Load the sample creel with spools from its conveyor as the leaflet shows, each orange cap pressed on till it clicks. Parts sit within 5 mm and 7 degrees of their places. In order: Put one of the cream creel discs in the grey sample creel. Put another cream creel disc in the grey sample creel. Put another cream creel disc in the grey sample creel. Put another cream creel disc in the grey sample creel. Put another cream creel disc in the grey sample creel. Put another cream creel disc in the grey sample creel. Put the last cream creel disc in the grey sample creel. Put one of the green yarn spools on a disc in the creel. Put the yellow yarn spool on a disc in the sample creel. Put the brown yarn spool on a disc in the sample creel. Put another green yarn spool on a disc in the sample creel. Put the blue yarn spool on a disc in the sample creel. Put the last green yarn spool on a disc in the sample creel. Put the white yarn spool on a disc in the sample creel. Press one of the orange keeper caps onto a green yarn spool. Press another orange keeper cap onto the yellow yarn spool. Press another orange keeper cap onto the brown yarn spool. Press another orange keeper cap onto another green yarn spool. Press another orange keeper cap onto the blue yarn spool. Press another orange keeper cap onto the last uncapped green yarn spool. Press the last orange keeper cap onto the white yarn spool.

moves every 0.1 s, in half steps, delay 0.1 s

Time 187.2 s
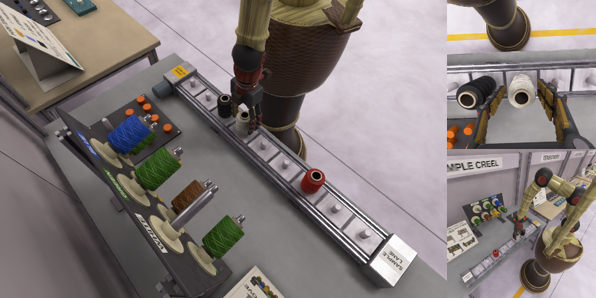C560 R519676380500600500566500425076e533507407

hold
hold
hold
hold
R502492502
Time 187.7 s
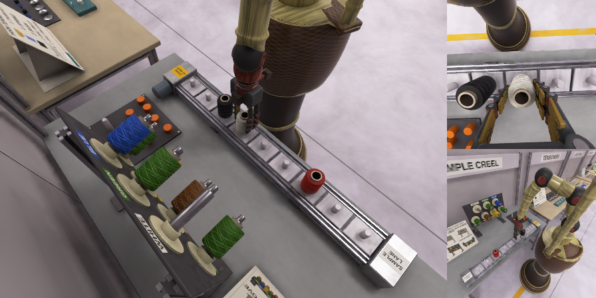C560 R518676380500600500566500425055e533507407

R502468502
R500442502
R500428502
R502434504
R502458502
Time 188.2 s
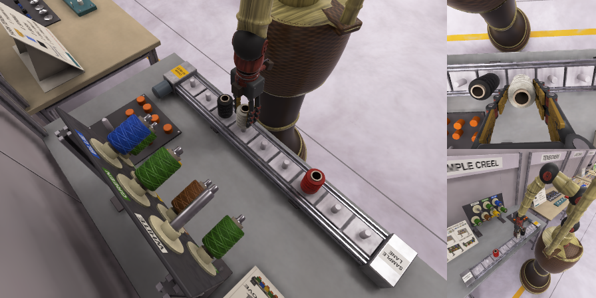C560 R518666380500600500566500425054e536500413

hold
hold
hold
hold
hold
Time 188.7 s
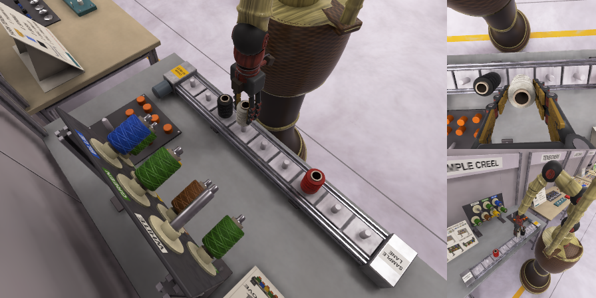C560 R519663379500600500566500425054e537497415

hold
R502494506
R502494506
hold
hold
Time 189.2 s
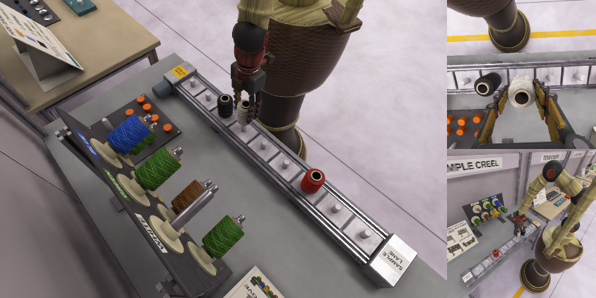C560 R519662380500600500566500425054e537496416

R500474490490498506500
R500452474480494510500
R500436456472490516500
R499436444470486518500
R497434430466486518500
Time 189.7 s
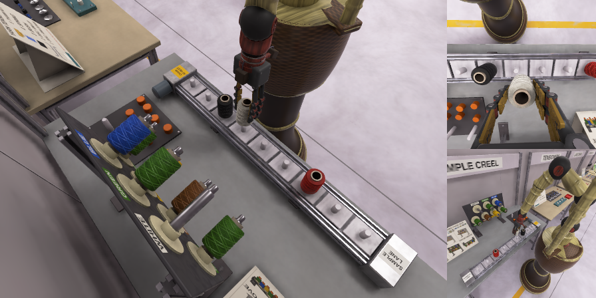C560 R519653373492599486570495428054e542491422

R497438426466486516500
R497440426466486518500
R499440426466488520500
R501440426468490524500
R499442428470494528500
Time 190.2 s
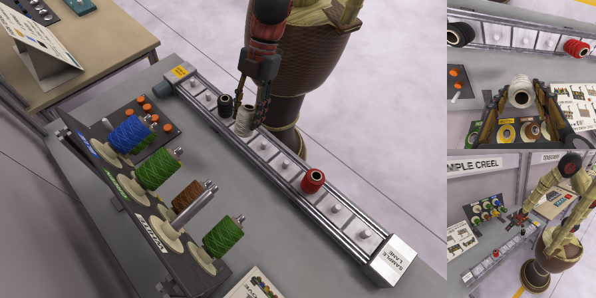C560 R517638354481588457579488440054e549485430

R497444430474500530500
R495448432476504532500
R495446432476506534500
R497448434476508534500
R497446434474510532500
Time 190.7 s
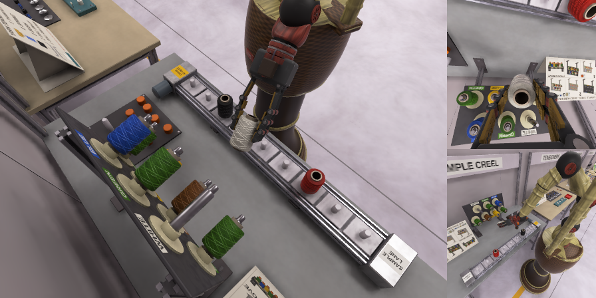C560 R516625336458568440580496440054e555484424

R497446432474510532500
R497446432474512530500
R497446430474514528500
R497444430472516528500
R497444434472516526500
